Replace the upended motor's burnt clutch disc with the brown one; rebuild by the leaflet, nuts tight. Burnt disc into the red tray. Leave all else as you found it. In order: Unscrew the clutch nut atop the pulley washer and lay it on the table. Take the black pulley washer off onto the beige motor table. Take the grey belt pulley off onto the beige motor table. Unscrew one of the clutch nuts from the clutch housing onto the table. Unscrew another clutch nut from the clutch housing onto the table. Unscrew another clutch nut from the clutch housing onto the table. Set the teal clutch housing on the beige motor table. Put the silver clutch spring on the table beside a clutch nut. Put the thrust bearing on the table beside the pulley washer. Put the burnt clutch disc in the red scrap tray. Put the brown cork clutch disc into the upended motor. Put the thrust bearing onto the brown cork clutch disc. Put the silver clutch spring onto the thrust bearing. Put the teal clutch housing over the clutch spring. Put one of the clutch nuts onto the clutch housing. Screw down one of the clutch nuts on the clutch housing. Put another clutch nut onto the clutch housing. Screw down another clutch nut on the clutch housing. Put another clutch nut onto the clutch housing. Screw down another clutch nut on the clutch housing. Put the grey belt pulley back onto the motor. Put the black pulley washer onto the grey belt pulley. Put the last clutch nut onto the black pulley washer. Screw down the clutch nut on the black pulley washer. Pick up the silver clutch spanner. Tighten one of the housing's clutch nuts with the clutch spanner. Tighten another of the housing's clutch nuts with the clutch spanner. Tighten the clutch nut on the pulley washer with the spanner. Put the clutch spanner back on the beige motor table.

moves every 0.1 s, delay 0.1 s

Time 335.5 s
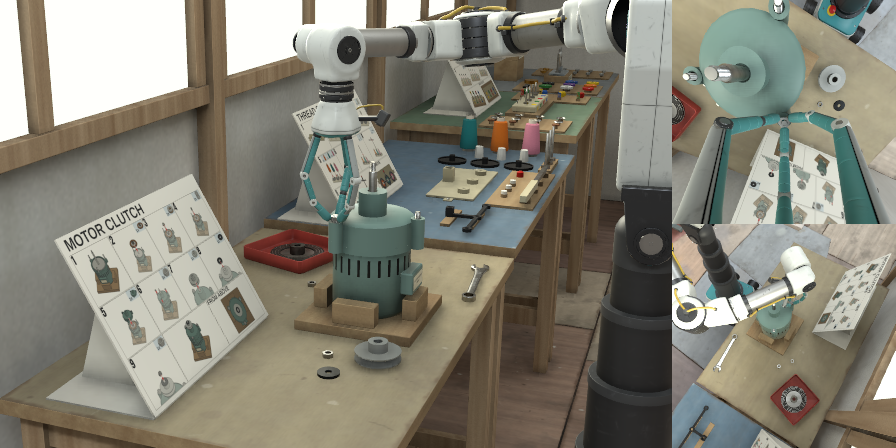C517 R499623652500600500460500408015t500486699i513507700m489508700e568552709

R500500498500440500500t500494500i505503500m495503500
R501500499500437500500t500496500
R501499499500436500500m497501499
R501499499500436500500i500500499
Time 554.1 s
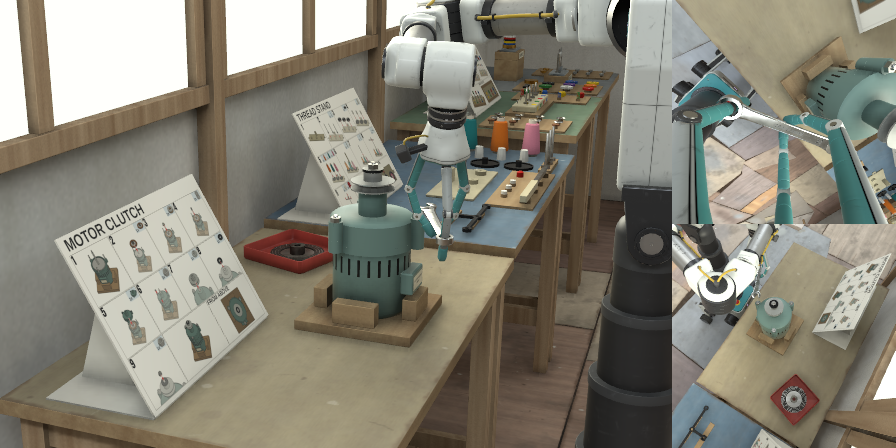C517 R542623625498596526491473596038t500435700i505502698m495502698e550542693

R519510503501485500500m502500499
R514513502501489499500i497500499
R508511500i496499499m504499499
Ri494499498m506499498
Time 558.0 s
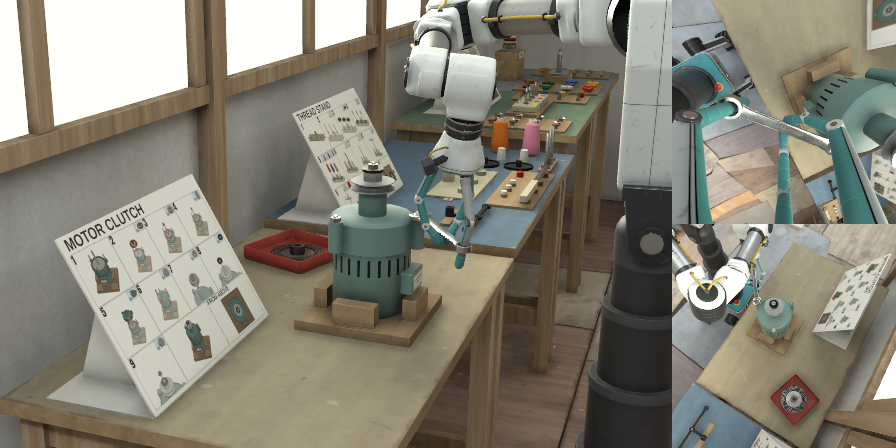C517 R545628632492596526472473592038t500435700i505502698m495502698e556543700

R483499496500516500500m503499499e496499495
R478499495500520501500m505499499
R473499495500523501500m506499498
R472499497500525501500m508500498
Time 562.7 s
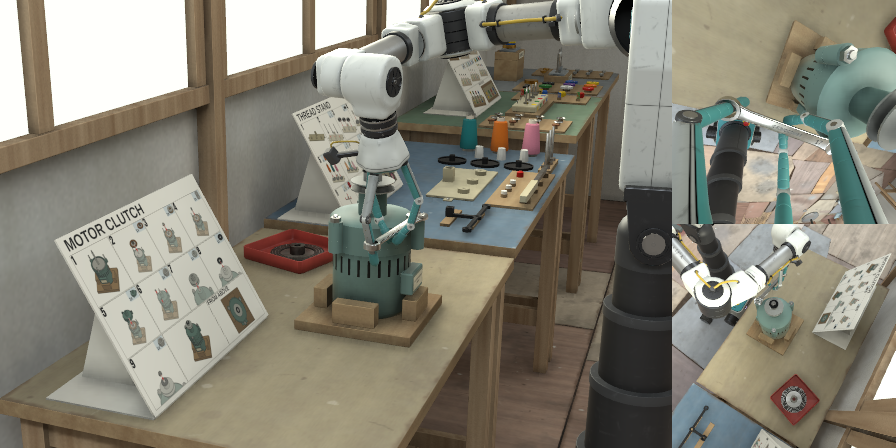C517 R523629634513596523547474584039t500434700i505502698m494502699e553546696

R505499495500495499500m505500498
R504499493500497499500m507500498
R502499490m508500498
R501498487500499500500
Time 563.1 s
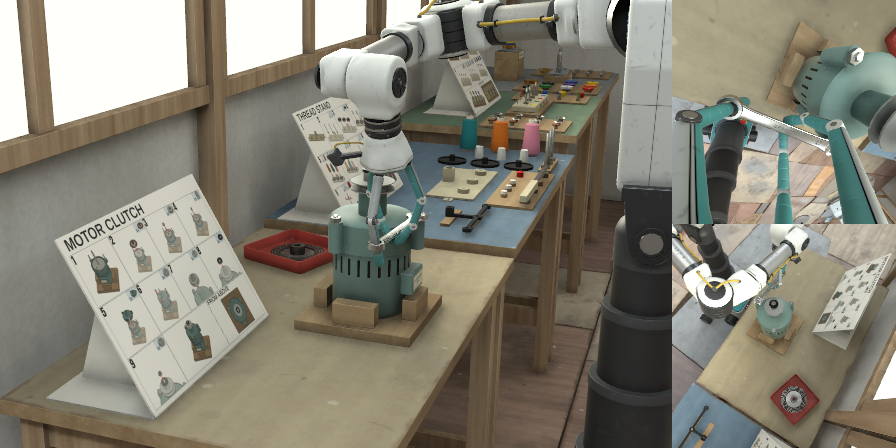C517 R524629632512596524542473587038t500435700i505502698m495502699e552546695

R499497484
R499496483
R499497487
hold
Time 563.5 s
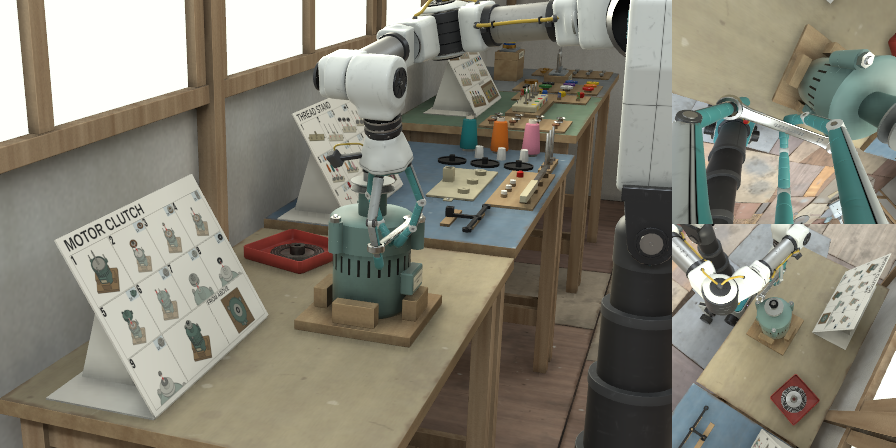C517 R524628627512596524541473587038t500435700i506502698m496502699e549546692

Rm501499499
hold
hold
Rm503499498
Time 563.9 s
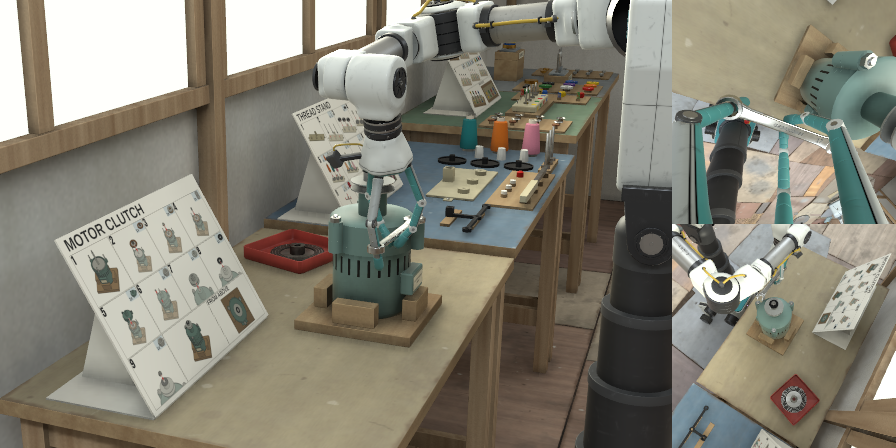C517 R524628626512596524541473587039t500435700i506502698m495502699e548547690

R500493498501499500500m505499498
R500484497501497500500m506499498
R498471494500492500500m507499498
R497460491500487500500m506500498e494466496
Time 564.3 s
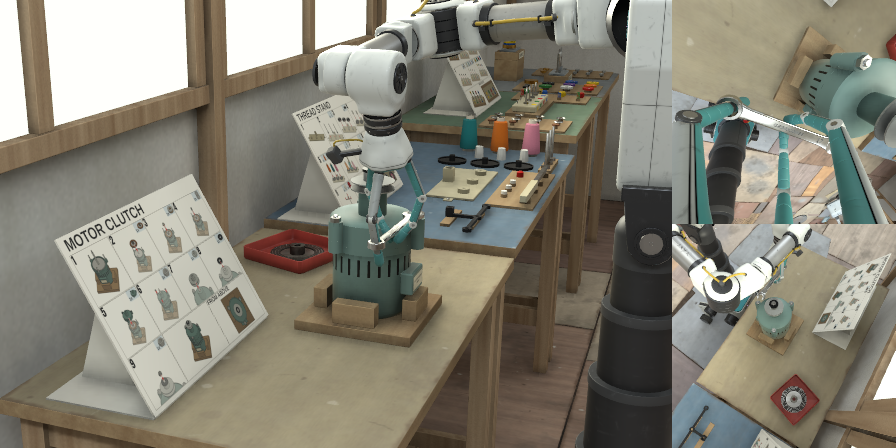C517 R524625626511596525539473588038t500435700i506502698m496502698e548545690

R496458491500484500500m503500499e494458495
R496462491501484500500m501500499
R497473493501486500500
R498484494500488500500m502499499
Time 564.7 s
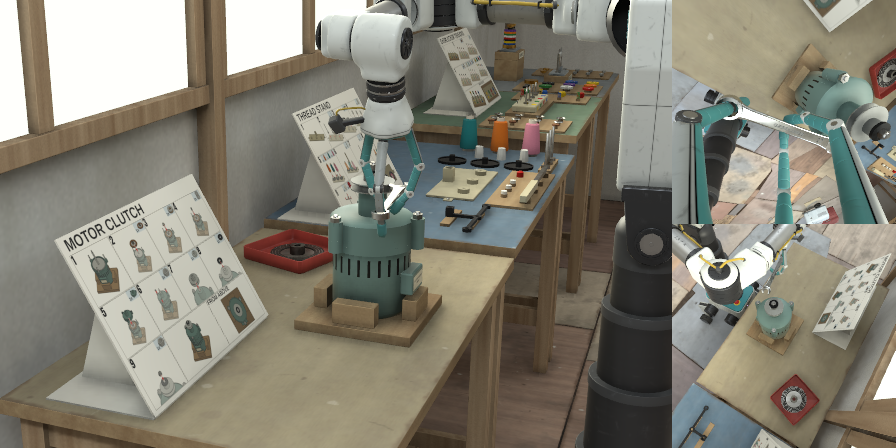C517 R522611624506596526522473594039t500435700i506502698m495502698e546533688

R497491495500487500500m505498499
R497495495500484500500m505499499
R496498494501481500500m506499498
R496500495500479500500m505500498
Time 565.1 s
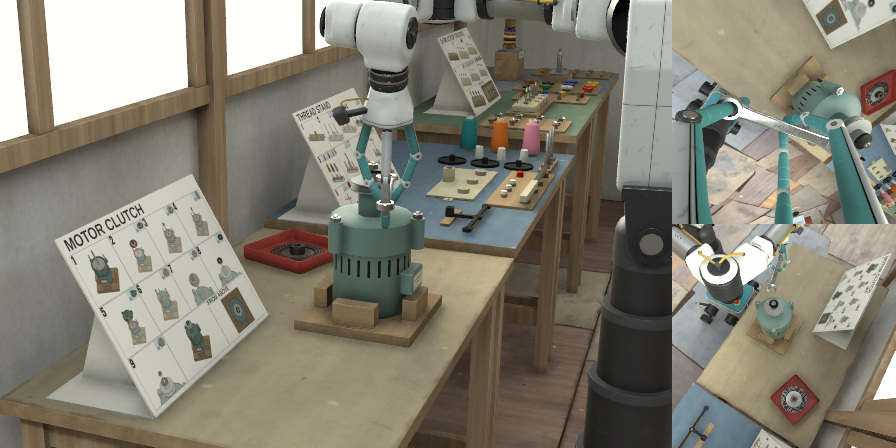C517 R520608622501596527505473596038t500435700i506502698m495502699e545530687

R496500496500480500500m503500499
R497500498500484500500m502500499
R497504499500487500500
R497513499500488500500
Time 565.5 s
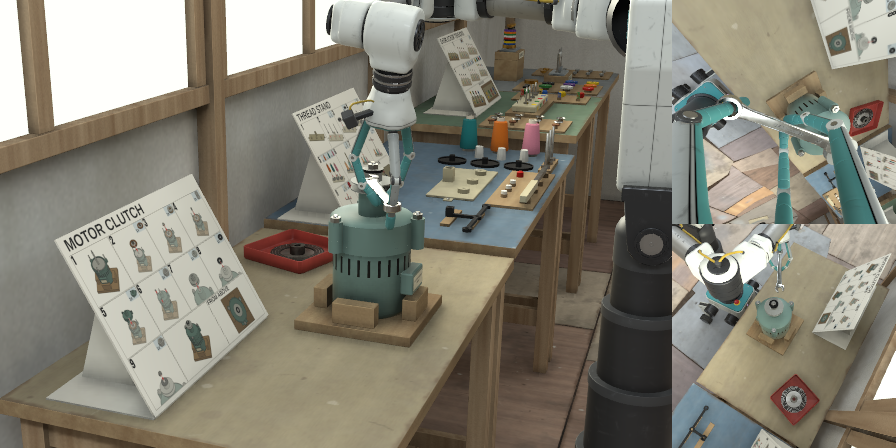C517 R518609621496596526483473595038t500435700i506502698m495502698e545529687

R497526500500487500500m504499498
R497539500500485500500m506498498
R497542501500486500500
R498536500500489501500m506499498
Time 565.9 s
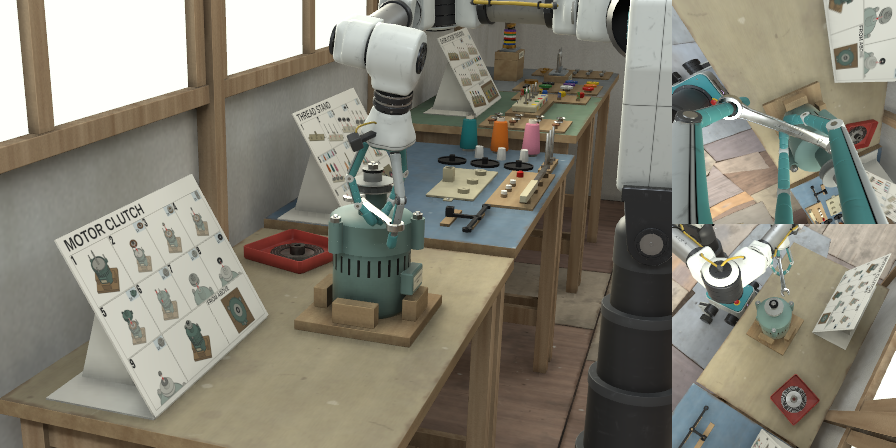C517 R516619622492596525468473591038t500435700i506502698m496502698e545533688

R499524500500494501500m503500499
R500512499m502500499
Rm501500499
Rm503499499
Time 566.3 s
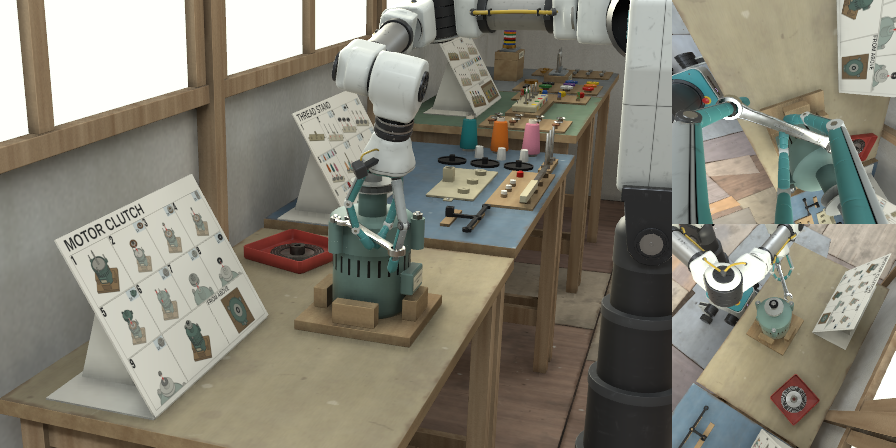C517 R515627622489596525461473588039t500435700i506502698m495502698e546538688

Rm505499499
R501499499
R502499500501499500500m506499498
R505500502501497500500m504500498
R508501503500495500500m502500499
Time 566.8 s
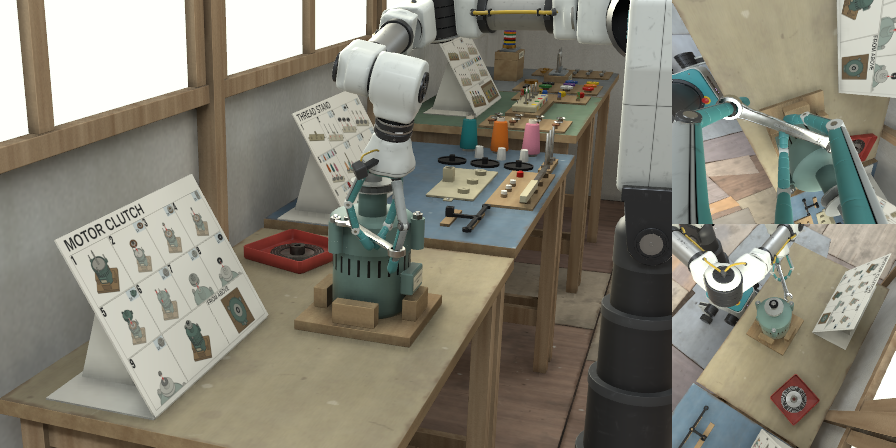C517 R516628622489596525460473588038t500435700i506502698m496502698e546538688

R509501504500494501500
R509501505500493501500
R509501504501493501500m504499499
R507501504500494500500m506499498
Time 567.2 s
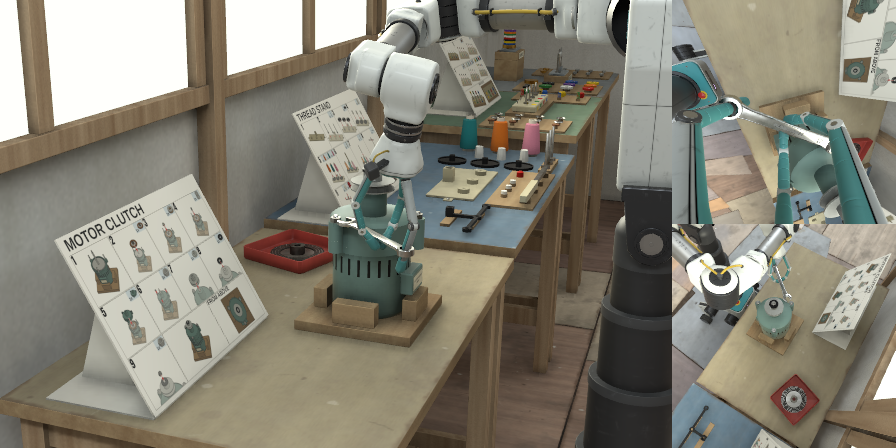C517 R518628624487596524455473585039t500435700i506502698m495502698e547538690

R503500505500496500500m507499498
R500499506500497500500
R498499504m503500499
R498499502m501500499
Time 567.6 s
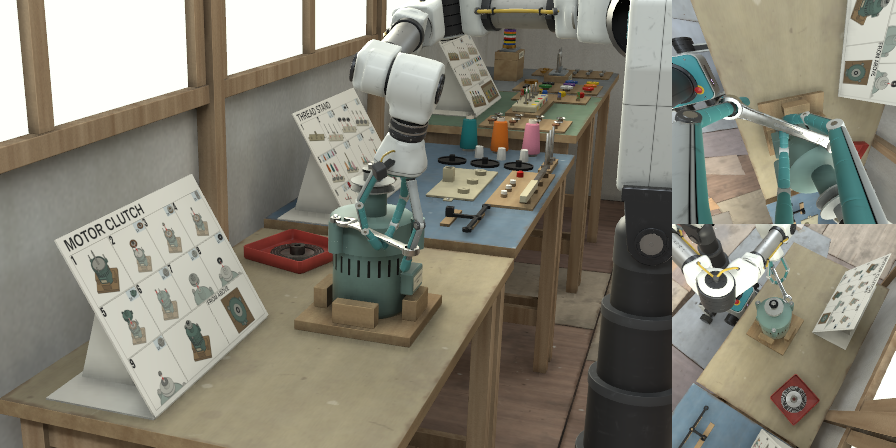C517 R519629626485596523450473582038t500435700i507502698m497502698e549537693

R498499501
R498499500m502499499
R497499498m504499498
R495499497500501500500i495500499m505499499
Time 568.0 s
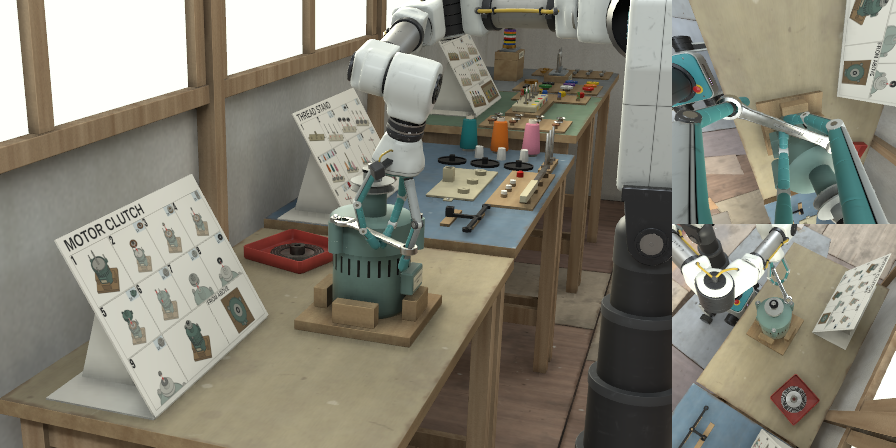C517 R518629627485596523449473582039t500434700i506502698m495502698e550537694

R494499495500502500500i494501499
R494499495500503500500i495500499m506500499
R493499495501504500500i497500499m507500498
R493499496501505500500
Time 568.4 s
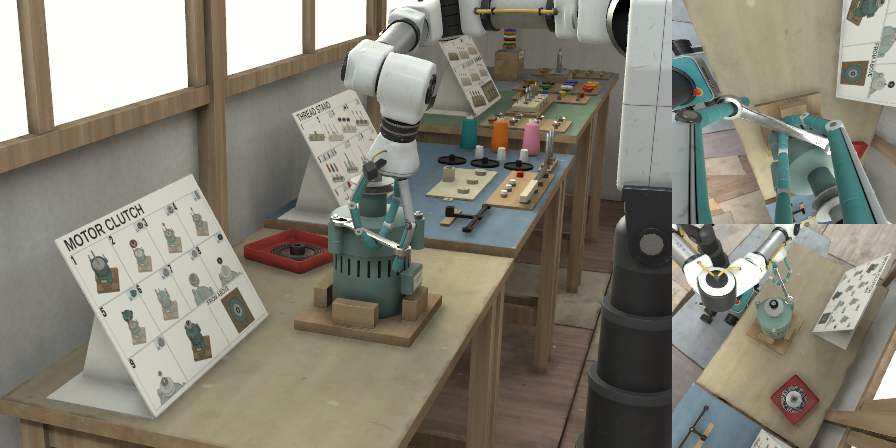C517 R516629626486596523452473583038t500435700i505502698m494502699e549538692

R492499498500507500500
R494499499500506501500
hold
R499499499
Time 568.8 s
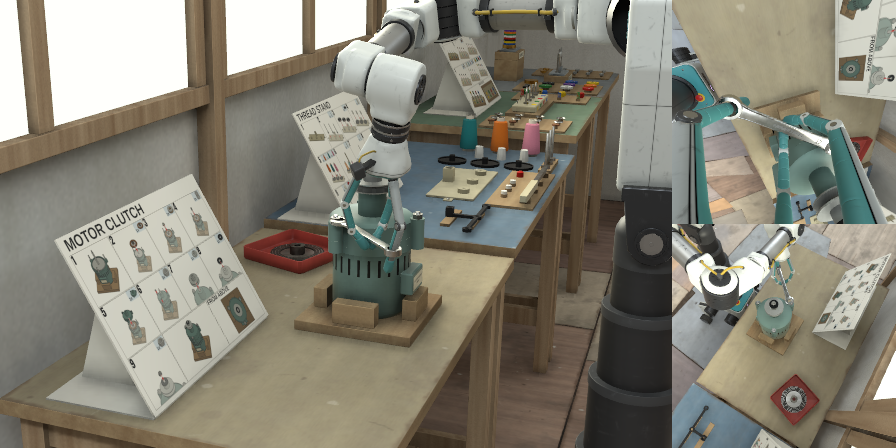C517 R513629626488596524458473587038t500435700i505502698m495502699e548538691

hold
hold
R498499500500502500500
R495498502500504500500
R494499503500504500500
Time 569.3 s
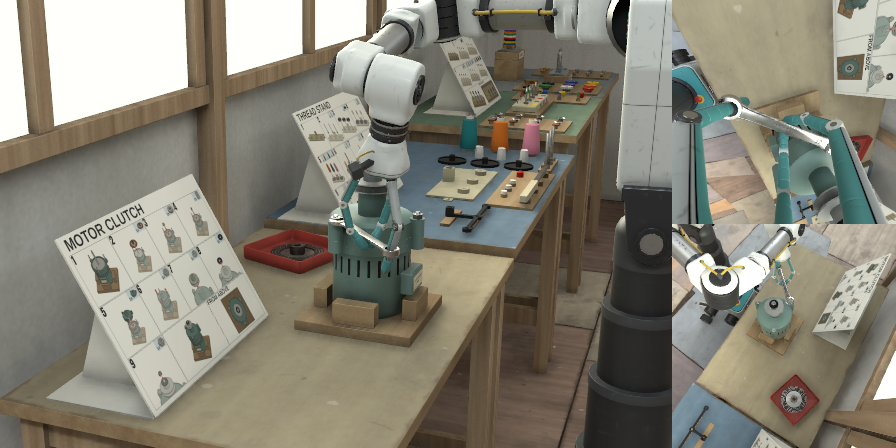C517 R513629626487596525459472587038t500435700i505502698m495502699e547538690

R494499502501504500500
R492499499501507500500
R489499495500512500500
R484499493500517500500
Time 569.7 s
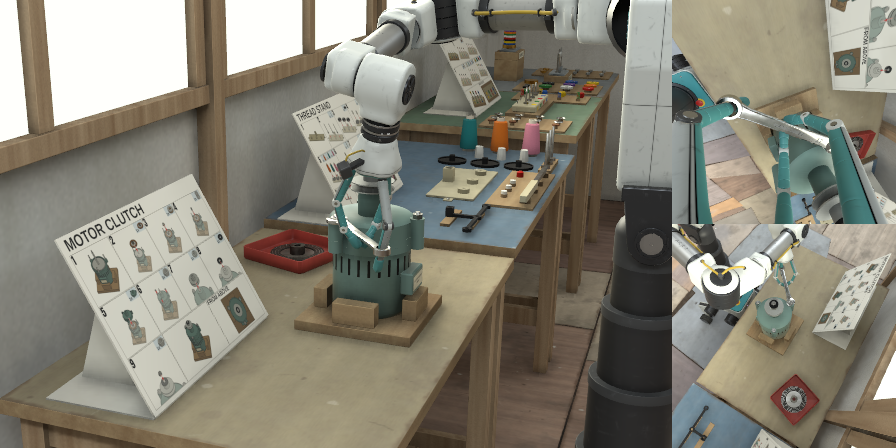C517 R510629627490596526466472590038t500435700i506502699m496502699e547538690

R481499493500520500500
R479499494500521500500
R478499495500522500500
R478499497500522500500
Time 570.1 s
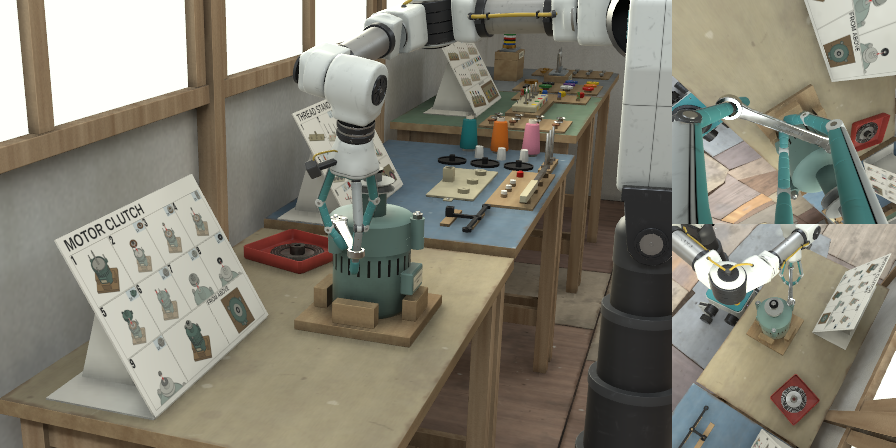C517 R504629625497596527489473596038t500435700i506502699m496502699e544540685

R478499498501523500500
R478499499501523500500
R478499501501523501500
R478499503500522501500
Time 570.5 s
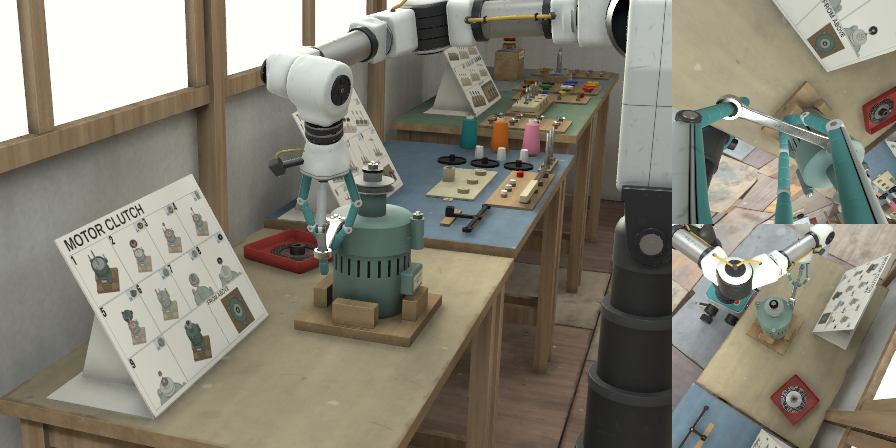C517 R496629625505596527516472595038t500435700i506502699m496502699e540542679

R479499505500522501500
R479498506500522500500
R479498508500522500500
R480499510500523500500
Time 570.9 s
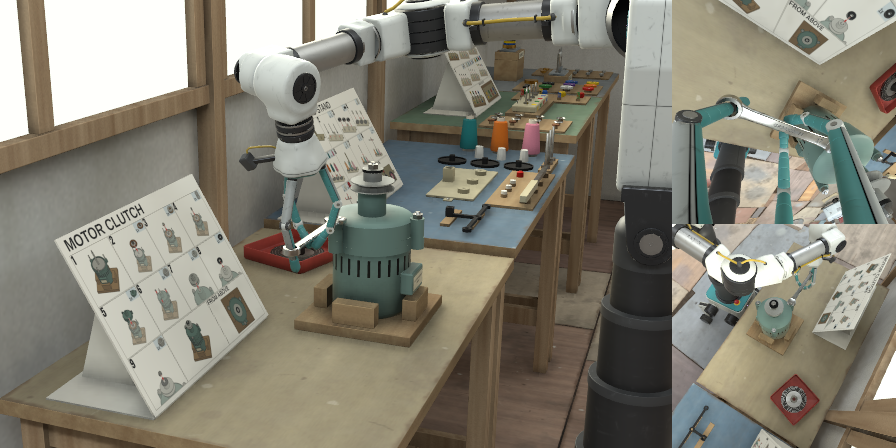C517 R489629627512596525542472587038t500435700i506502699m496502699e539544675

R481499511501523501500
R482499512501523501500
R482499514501523501500
R483499515500523500500
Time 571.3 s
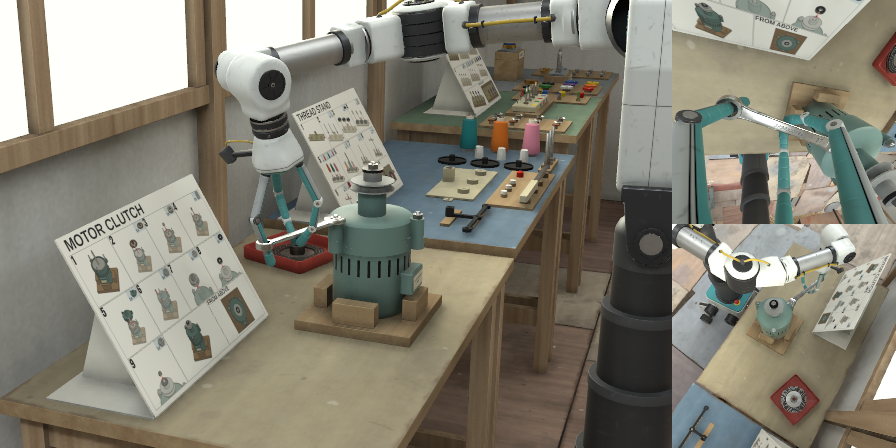C517 R482629631519596521564472571038t500435700i506502699m496502699e537545672

R484499517500523500500
R486499518500523500500
R487498519500523500500i497499499m502499499
R488498520501523500500m503499498
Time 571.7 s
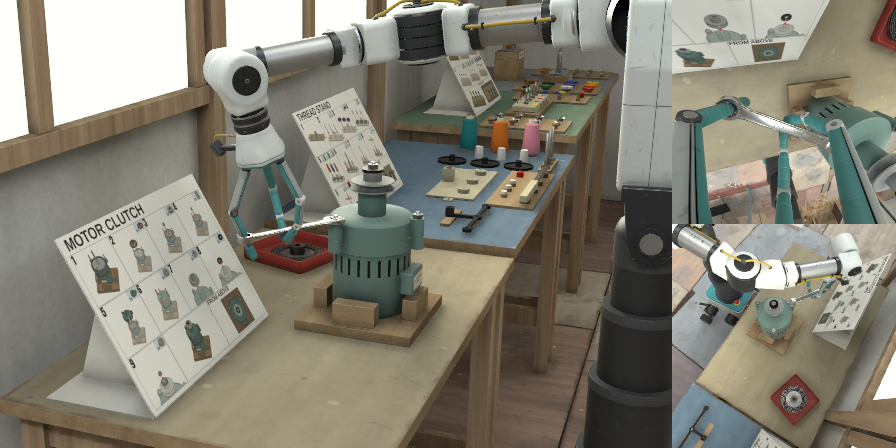C517 R477629637524596514581472551038t500435700i506502699m496502699e537546670

R489499522501523500500
R491499522501524500500m505500498
R493499523500524500500m507499498
R495498522500522500500m507500498
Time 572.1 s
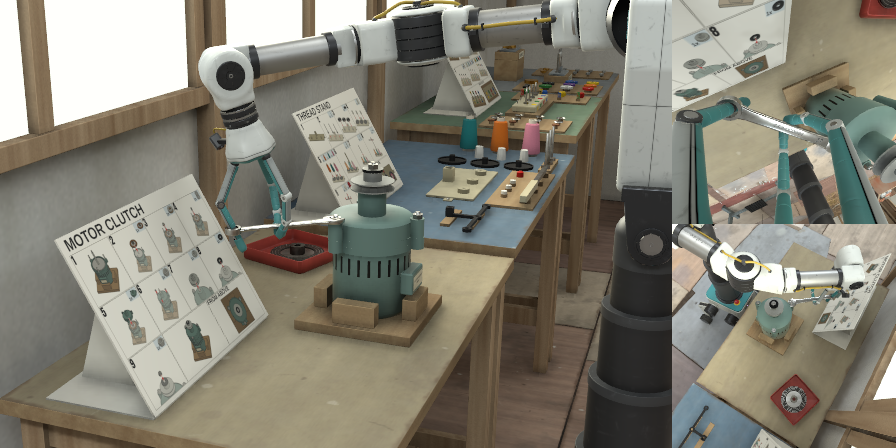C517 R474629643527596508592472527038t500436700i506502699m495502698e537547670

R496499520500518500500
R498499516501515500500
R499499513501512500500
hold
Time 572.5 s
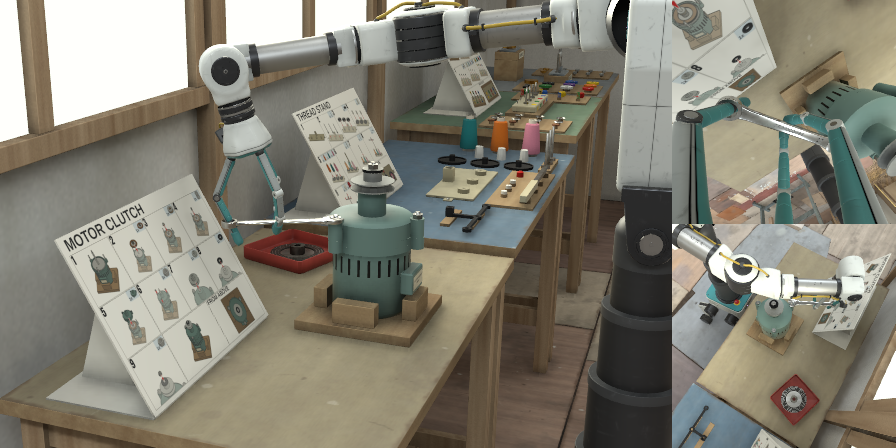C517 R472629648528596502596472509038t500436700i506502699m496502699e538548672

hold
hold
hold
hold
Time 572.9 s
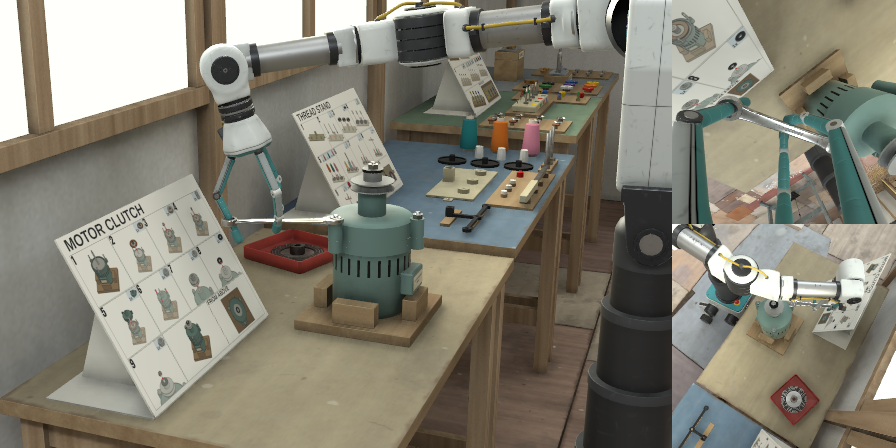C517 R472629650528596501596472505038t500436700i506502699m495502699e538548673

R501498498500498500500
R501499495500495500500
R500498494500494500500
R498498493m502499499
R495498493500497500500m504498498
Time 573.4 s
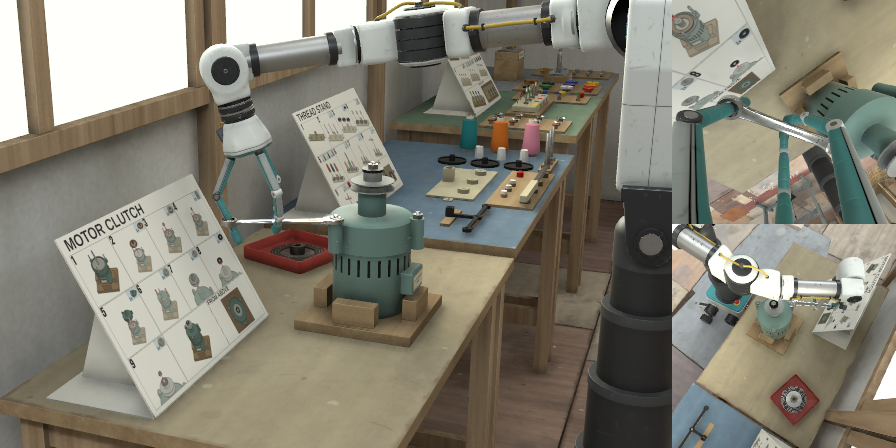C517 R472629649527596502596473509038t500436700i506502699m495502699e538547672

R492498492m505498498
R488497492m507498497
R487496492m507499498
R491497494m507500498
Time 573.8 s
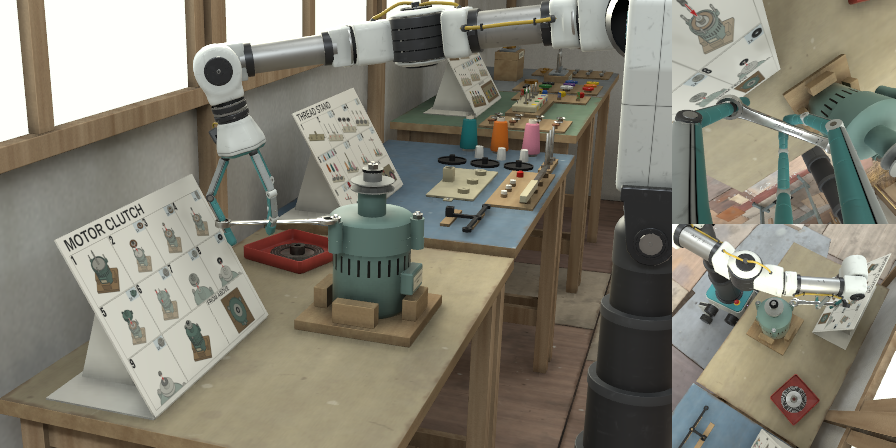C517 R469628647527596503595473511038t500435700i506502698m495502698e536547667

Rm505500499
R500498499m502500499
R501498499i496500499m501500499
Rm502499499
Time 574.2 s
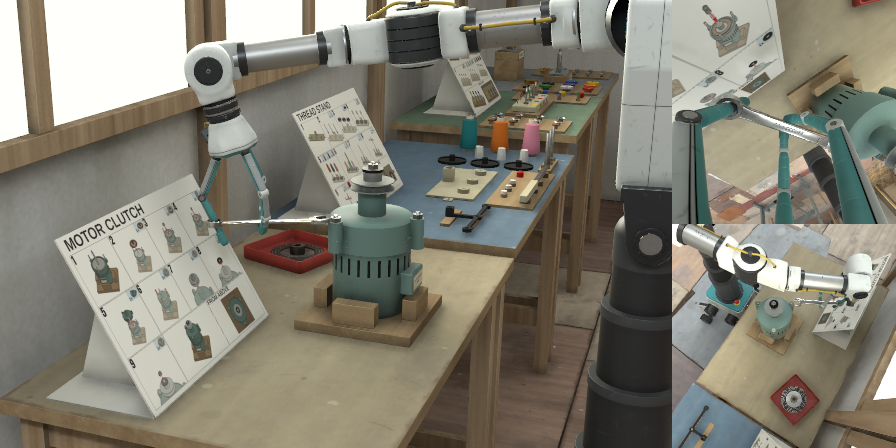C517 R466628646527596503595472511038t500435700i507501699m496502698e534547662

R501497498i495500499m504499498
R502490498500499500500i493500498m506499498
R502484497500498500500i492501498m507500498
R504483493500495500500i496500499
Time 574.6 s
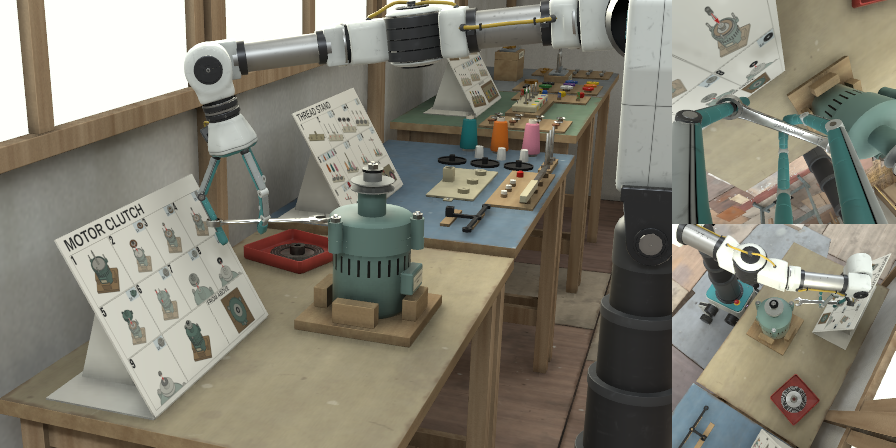C517 R466627646527596503595473512038t500435700i505502699m495502698e534546662

R505488488501491500500i497500499m504500499
R508494483501485500500i498500499m503499499
R510497479501482500500m502499499
R513498477500480499500m503499499
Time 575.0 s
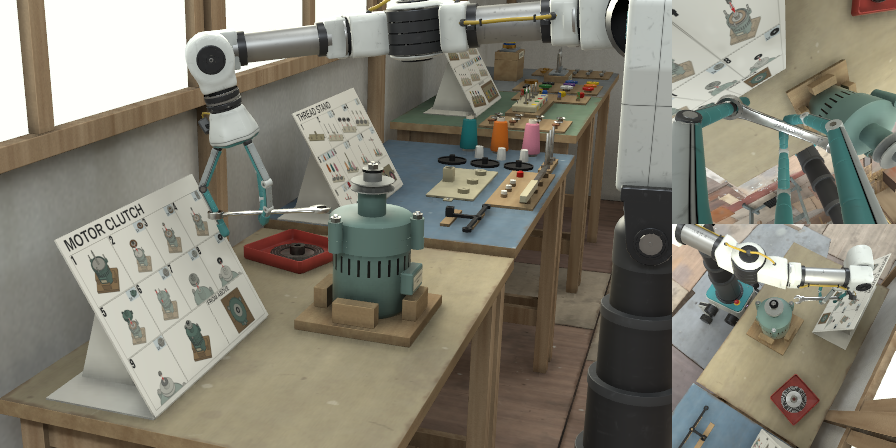C517 R467623643527596506594473521038t500435700i506502699m495502698e534544663

R514498476500479499500i496500499m505499499
R515499476500478500500i493500498m507500498
R516499477500478500500i492500498
R518499478500478500500i495500498m505500498
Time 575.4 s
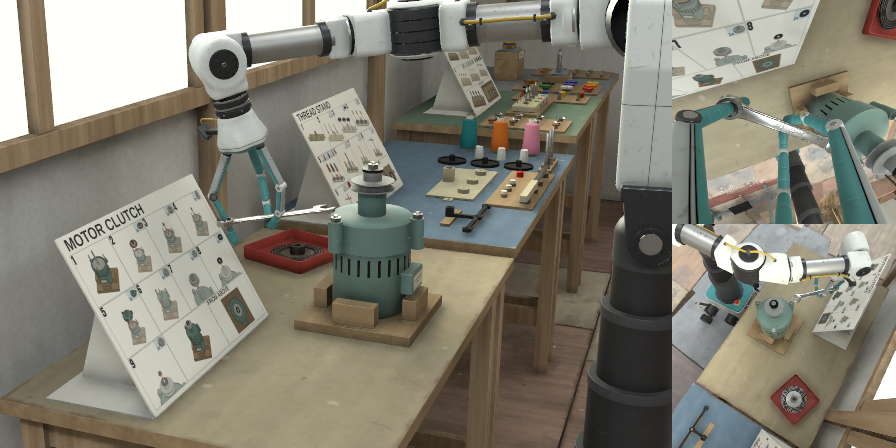C517 R471623635524596513585472545038t500435700i506502699m495502699e534543664

R519498479500479500500i497500499m503500499
R520498479500479500500m502500499
R521498480500479499500i497500499
R522499482500478499500
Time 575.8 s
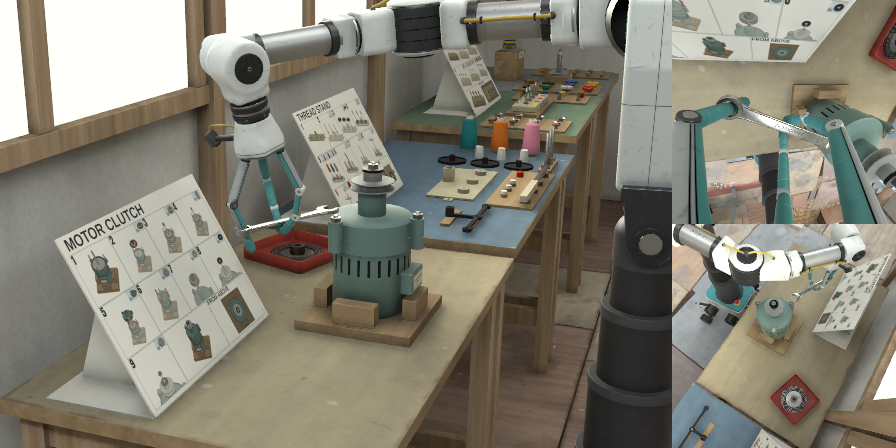C517 R477623628519596519570473566038t500435700i505502699m495502699e535542667

R522500483500479499500i496500499m505499499
R522502485500480500500i493499498m507499498
R520505487500482500500i493500498
R517510490500485500500i496500499m504500499
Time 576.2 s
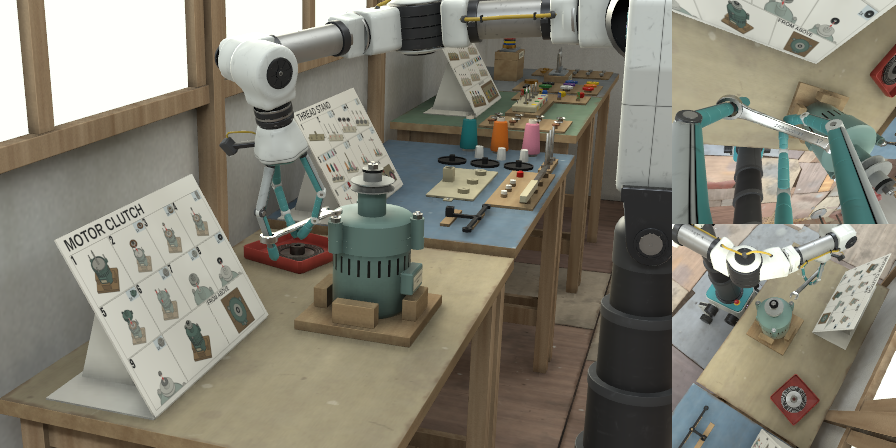C517 R484623623514596524551472582038t500435700i505502699m495502699e536541669

R513513493500489499500i497500499m503500499
R507511495m502500499
R503505497i498500499
Ri496500499m504499499
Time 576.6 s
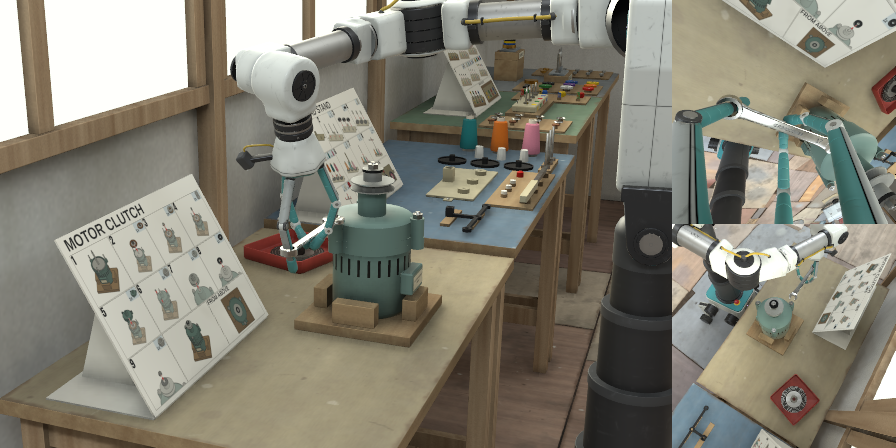C517 R489627620511596526538472588038t500435700i505502699m495502699e536543670

Ri494500498m506499498
Ri493500498m507499498
R502499499i494500498m505500498
R504499499500498500500i497500499m503500499
R507500498500495500500
R509500497500493500500i498500499m503500499
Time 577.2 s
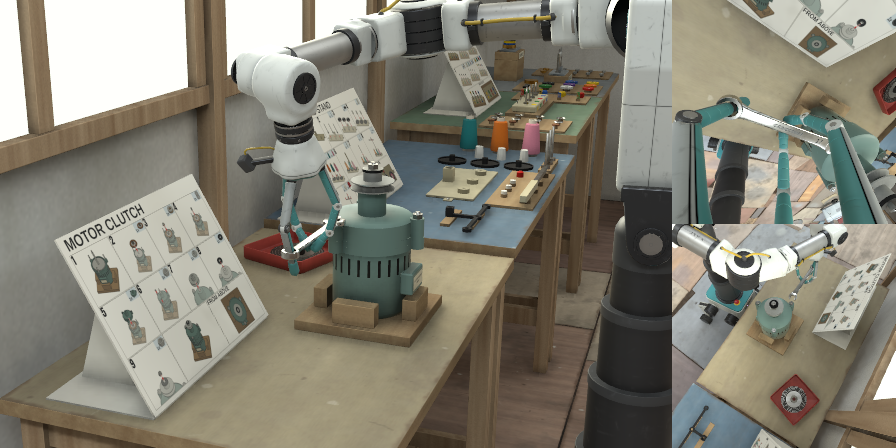C517 R489628620511596525537472589038t500435700i505502699m495502699e536543670

R510501497500493500500
R509501497501493500500i496500499
R509501497501494499500i494499498m505499498
R507500499500495499500i493500498m507499498
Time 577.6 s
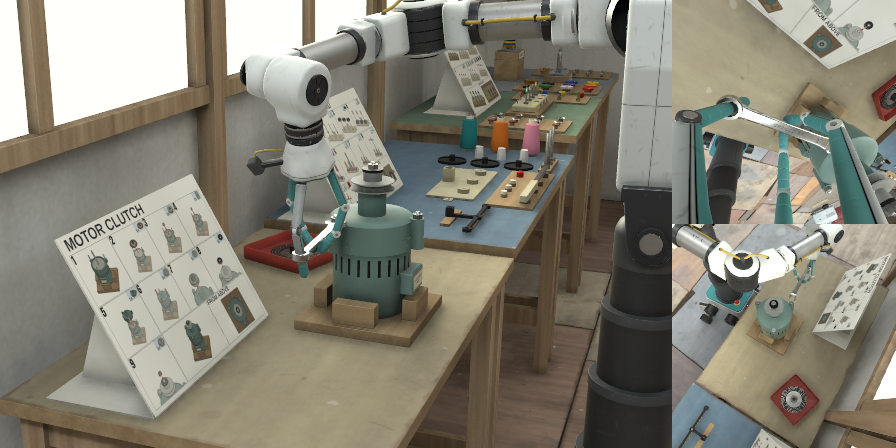C517 R492628620508596526529472592038t500435700i505502698m495502699e537543672

R506499502500496500500m505500498
R504499504i497500499m503500499
R503498505
R501499503i498500499m503500499
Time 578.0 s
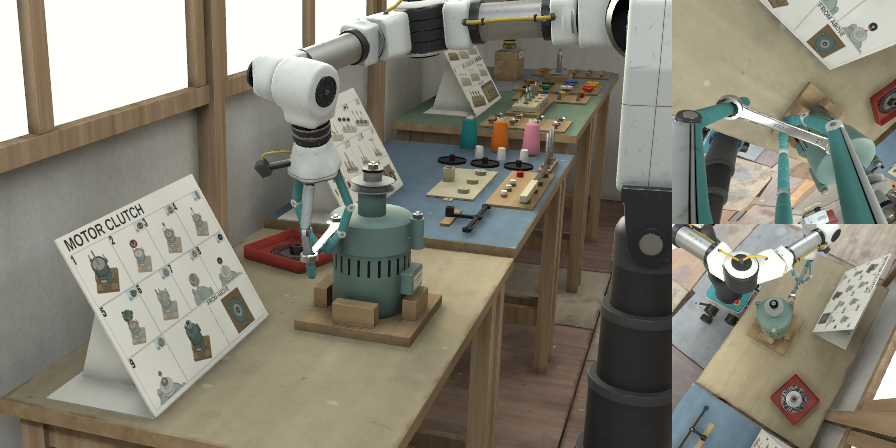C517 R494629620507596527524472593038t500435700i505502698m495502699e538543673

R499499502
R498499501i495500499
R497499501i493500498
R495499501500501500500i493501498
